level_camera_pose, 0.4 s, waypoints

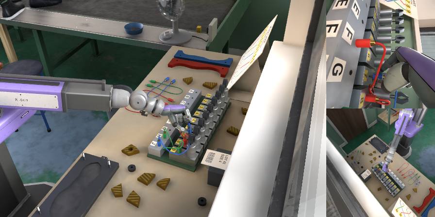R 61 887 1010, 51 67 -54, 81 -17 56, 0, tips 14 34 123, 17 57 121, 7 32 70, -8 28 65, -17 31 56. Base. Camera 962, -3 61 79, 100 4 0
R515722503551567446581483556000t500500500i500500500m500500500r500500500l500500500 B500500500

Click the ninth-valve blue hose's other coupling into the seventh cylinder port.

Rt503521492i502486495r500500498l501500502
